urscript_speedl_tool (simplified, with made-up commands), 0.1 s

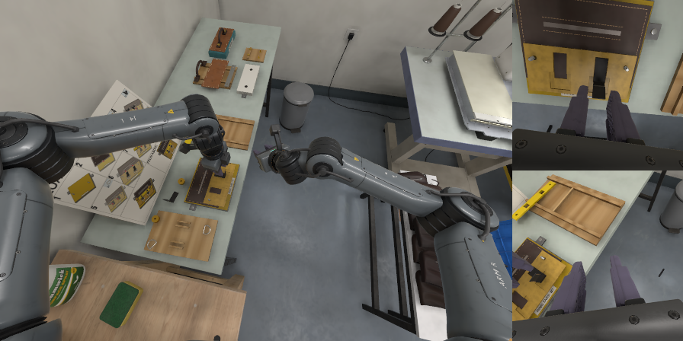R 21 581 334, -34 71 62, 88 0 48, 34. L -129 635 294, 1 100 0, 27 0 96, 27. Base. Camera 1550, 0 91 41, 100 0 0

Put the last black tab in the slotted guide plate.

right: speedl(in_tool([0.000, 0.000, 0.000, 0.00, 0.00, 0.00]), a=5)
right: rq_move(163)
left: speedl(in_tool([0.124, -0.147, -0.083, -0.01, -0.01, 1.38]), a=5)
left: rq_move(183)
set_base([0.000, 0.000, 0.00])
